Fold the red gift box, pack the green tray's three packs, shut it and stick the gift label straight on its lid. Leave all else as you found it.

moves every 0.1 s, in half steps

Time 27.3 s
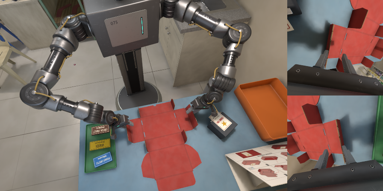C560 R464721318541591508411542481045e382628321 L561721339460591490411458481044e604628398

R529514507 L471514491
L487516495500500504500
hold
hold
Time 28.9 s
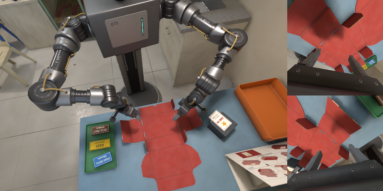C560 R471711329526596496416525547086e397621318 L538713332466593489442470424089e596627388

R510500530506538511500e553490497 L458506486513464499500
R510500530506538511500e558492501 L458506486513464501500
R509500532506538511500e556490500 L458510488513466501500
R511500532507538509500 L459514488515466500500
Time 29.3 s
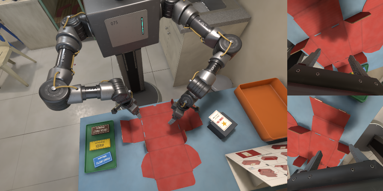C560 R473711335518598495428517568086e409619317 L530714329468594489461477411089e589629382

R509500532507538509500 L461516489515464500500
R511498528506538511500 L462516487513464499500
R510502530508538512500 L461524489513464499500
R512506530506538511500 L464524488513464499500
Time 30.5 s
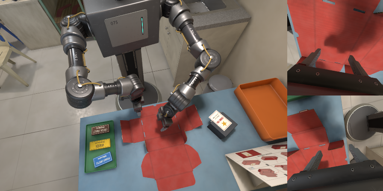C560 R477718346500600501479499598086e430622321 L512726324475597495521500402089e568640371

R500502500 L500504500
R500520500 L502530501
R502542501 L501558503
R504552501 L501564503
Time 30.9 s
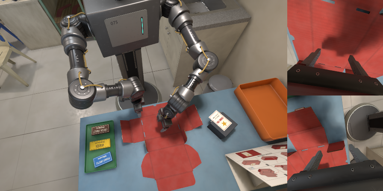C560 R478724346500600501479499598086e430625321 L512734325475597495521501402089e567644371

R504550500 L502554501
R503542499 L501540503498500499500
R501530496 L499528502
R500516494 L499518502
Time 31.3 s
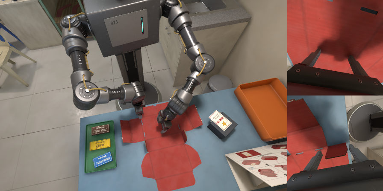C560 R478731346500600501479499598086e431632323 L513740324475597494521500402089e565648372

R502506490
R503498486
R505490483
R504480480
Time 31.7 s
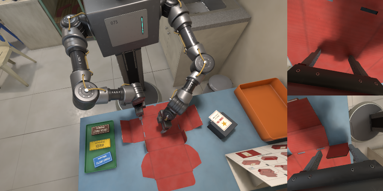C560 R479730344500600501479499598087e431632322 L513740324475597495521500402089e564648372

R504476474
R506476468
R509476461
R511478455
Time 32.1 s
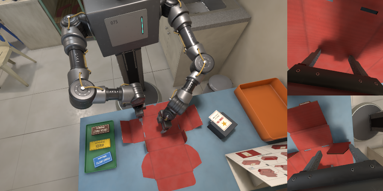C560 R480725339500600502478498598087e429627321 L513740324475597494521500402089e564648372

R511482451e501474496
R512488447
R511494444
R511502446
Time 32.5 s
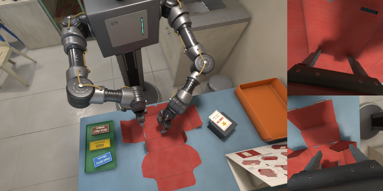C560 R482721330500600502479498598087e429623321 L513740324475597494521500402089e565649372

R511510451
R509514456
R508518462
R505520470
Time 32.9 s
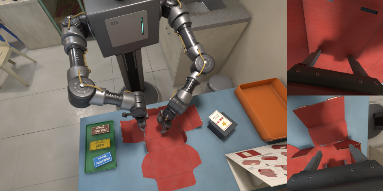C560 R483722322499600502479498598086e431623321 L513740324475597494521500402089e565649372

R505522476 L499514502500502500460
R501518486 L499492502500502500460
R500516494 L499466502500502500460
L500430500499500502460e525458497
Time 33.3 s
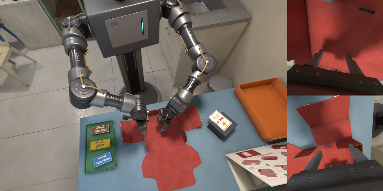C560 R484723319500600502479498598085e431624321 L512735325475597495521500402065e566647372

L500410504500500500468e527442496
L495408519
L487420538
L482448562
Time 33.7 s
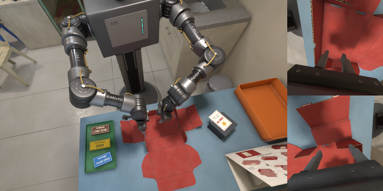C560 R484723320500600502479498598085e431624321 L511719329475597494521500402040e572637372

L477480579
L479524575
L482556557
L489582532
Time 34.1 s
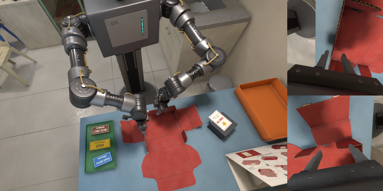C560 R484723320500600502479498598085e431624321 L507724345475597494521500402040e576642376

L497586512
L499578502e489542511
L500562500500500500460e491530507
L501544498
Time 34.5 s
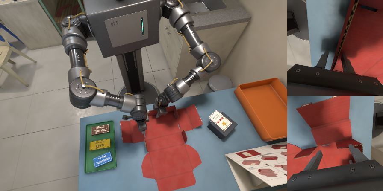C560 R484723320500600502479498598085e431624321 L507739345475597495521500402040e574652378

L500532500
L501518498
hold
hold
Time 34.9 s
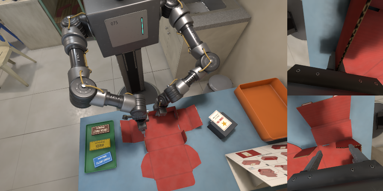C560 R484723320500600501479499598085e431624321 L507740345475597493521498402002e574653379

hold
hold
hold
R503488486
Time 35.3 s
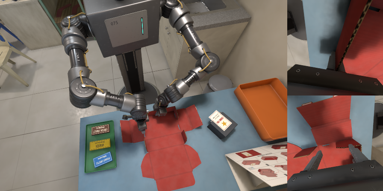C560 R484723320500600501479499598086e431624321 L507740345475597493521499402002e574653379

R507470466
R515468430
R520480407 L499518502502500501500
R522492395e549496517
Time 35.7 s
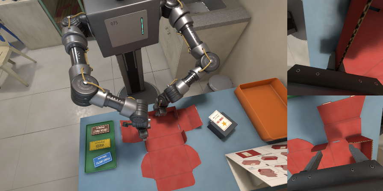C560 R487718305500600501479499598086e434621322 L507740345475597494521499402002e574653379

R521502397e563504527
R517532425e559534530
R510564459
R503574488
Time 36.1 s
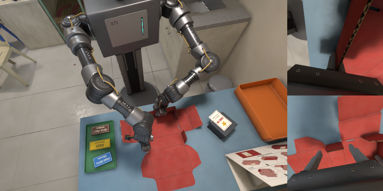C560 R489726292500600501479499598086e447627328 L507740345475597493521499402002e574653379

R499560504
R498534510
R498512510
R498498510
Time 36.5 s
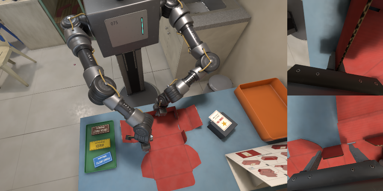C560 R489731294500600500479500598086e447633329 L507740345475597494521499402002e574653379

R497492514
R497486518
R495480524
R493478529502500501500
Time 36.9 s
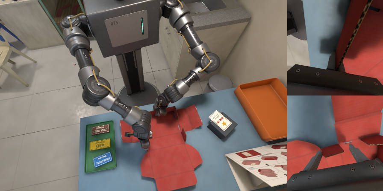C560 R488727297500600499479501598087e442629326 L507740345475597494520499402002e574653379

R492480536
R491484544504502501500
R490486548
R490492552506502500500
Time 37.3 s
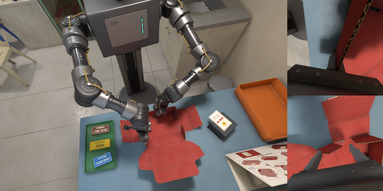C560 R487722305501600497480503598087e436624323 L507740345475597494520499402002e574653379

R488500551e480492492
R489508549506502502500
R489514545507502503500
R490518541507502503500
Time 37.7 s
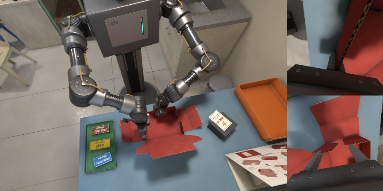C560 R485721314501600497482503598086e432622322 L507740345475597494520499402002e574653379

R491522535
R492524527
R494524521506500500484
R496526511
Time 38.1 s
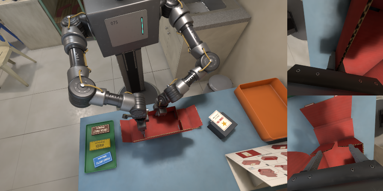C560 R484722319501600497482503598086e431624321 L507740345475597493520498402002e574653379

R497526503
hold
hold
hold
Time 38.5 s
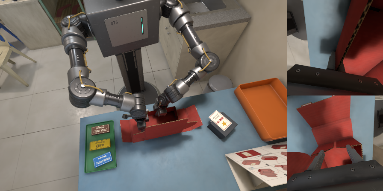C560 R484723320501600499482501598070e431625321 L507740345475597494520500402002e573653378

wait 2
L500508500500500500522
L500496500
L500472500
L501442498
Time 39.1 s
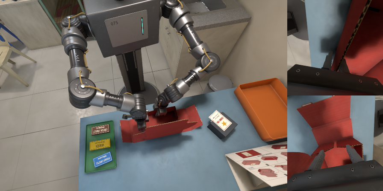C560 R484723319501600499482501598069e431625321 L507737345475597494520499402024e574652378

L501418498
L506410496
L524420494499508497500
L541438495498516493475
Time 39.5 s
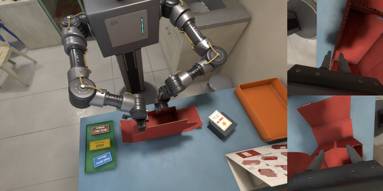C560 R484723319501600499482501598069e431625321 L509720345476597494519498402024e578641377

L553466495495526490500
L561488494494530487500e525464508
L562500494493534486500e523460507
L561504492491534486500e521456506
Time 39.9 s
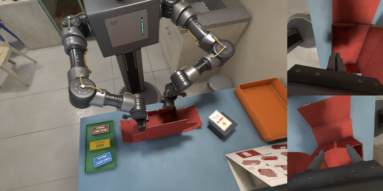C560 R484723319501600499482501598069e431625321 L521715344483598493497493400000e583633378

L561504492491534486500e519464507
L561504492493532486500
L562504494493534486500
L562506494491534484500
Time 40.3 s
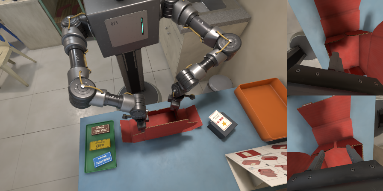C560 R484723319501600499482501598069e431625321 L534715343491599490472488405000e588627381

L561506494491534486500
L561504492491532486500
L562506494491532486500
L562506494491532486500
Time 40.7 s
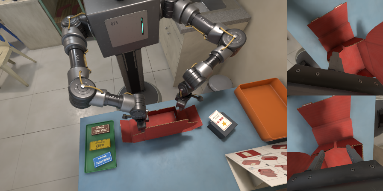C560 R484723319501600499482501598069e431625321 L546716343498599484448485416000e594625385

L561506494493534486500
L561504492493534486500
L563506493491534484500
L561508492491532486500
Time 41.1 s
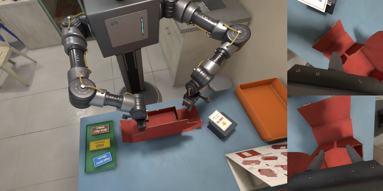C560 R484723319501600499482501598069e431625321 L558717342503598479430487430000e600624392

L559510491491534486500
L559512491491534486500
L560514489491534486500
L560516489491532486500
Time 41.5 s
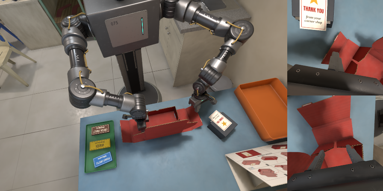C560 R484723319501600499482501598069e431625321 L572719340507595470412491453000e606625399

L556522488491534486500
L550532487493532486500
L542548486492528488500
L532562485493524491500
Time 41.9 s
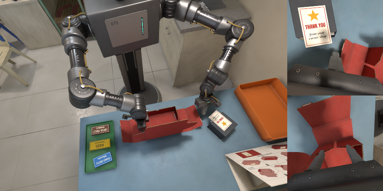C560 R484723319501600499482501598069e431625321 L582725338509592462403498474000e609628405

L514570486496514494500
L501566487
L495544491
hold
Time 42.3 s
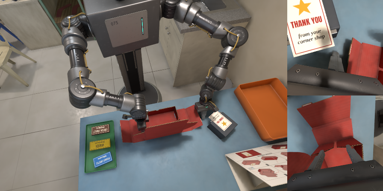C560 R484723319501600499482501598069e431625321 L584738336509591460402501480000e607636405

hold
hold
hold
hold
L500504494
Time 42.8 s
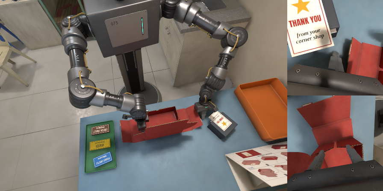C560 R484723319501600499482501598069e431625321 L584738336509591460402500480000e607636405

hold
hold
hold
L482494491
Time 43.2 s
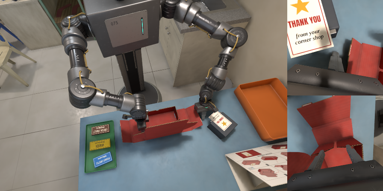C560 R484723319501600499482501598069e431625321 L584738335509591460402500480000e607637404

L465484484502502501514
L460464482
L458448486500500500528e492468477
L442442484e486464469
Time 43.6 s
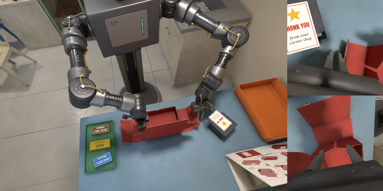C560 R484723319501600499482501598069e431625321 L575729333508591459402500480020e605633400

L427448482500500500530e475468456
L428454480e467476453
L440464483503500499516
R498518499 L446474485
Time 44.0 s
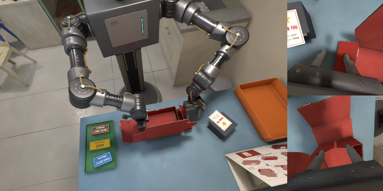C560 R484723319501600499482501598069e431625321 L561720330509591460402501481057e600627392

L448484486500500500513
L448494486
L450504485
L448512486
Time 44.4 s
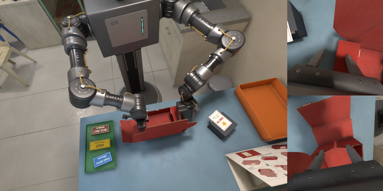C560 R484723319501600499482501598069e431625321 L551718328509591460402501481069e593627385

L450518485502500501504
L452530485
L459544488500500500488
L473552492500500500500
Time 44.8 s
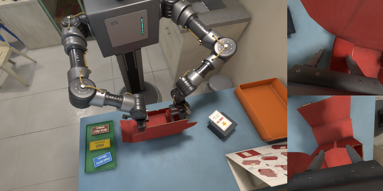C560 R484723319501600499482501598069e431625321 L541725326508591460402500481073e585632379

L487552495500500500476
L497548497
L501544498500500500492e490520498
L501536498e492516499
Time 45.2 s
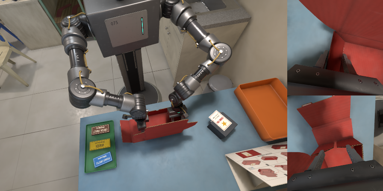C560 R484723319501600499482501598069e431625321 L540734325508591459402500480044e583638379

L503532499502500501460
L509520499502500501460
L511510500500500500490
L506508500500502500490
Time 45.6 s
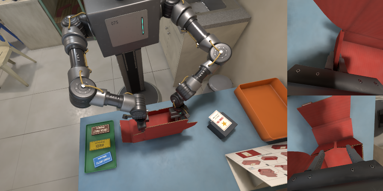C560 R484723319500600499482501598070e431625321 L542736326508591459402500480018e583639380

L503506499502502501495
L510500497500500500476
hold
L503500497500500500500
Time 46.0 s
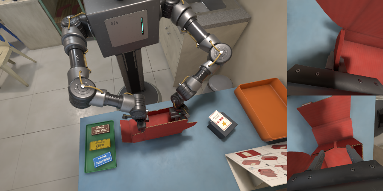C560 R484723319501600499482501598069e431625321 L543737326508591460402500480008e584640380

hold
hold
L501508496500500500509
L501518496
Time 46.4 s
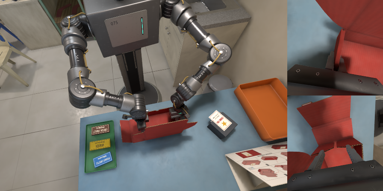C560 R484723319501600499482501598069e431625321 L543737326508591460402500480008e584640380

L503528499
L503536499500500500509
L503540499
L503540497
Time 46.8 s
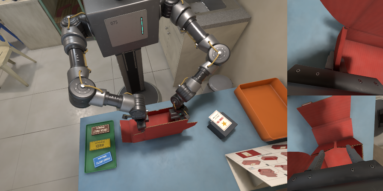C560 R484723319501600499482501598069e431625321 L543739327508593463402500479010e583641380

L504538495
L504538495
hold
L503536493
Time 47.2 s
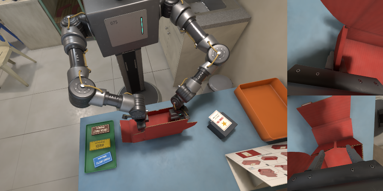C560 R484723319501600499482501598069e431625321 L543739327508593465402500479010e582641380

hold
hold
R498510499 L503524493488502497506
R498500499501498503500 L503516493
R496482499499492504500 L504514491
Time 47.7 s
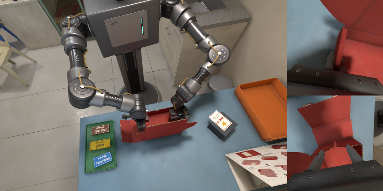C560 R483723319500600500481500598070e430625321 L543739327508593465402500480009e583641380

R492466499497482503500 L503514493
R481462499494472504500
R469474496493466506500
R464486494491464507500
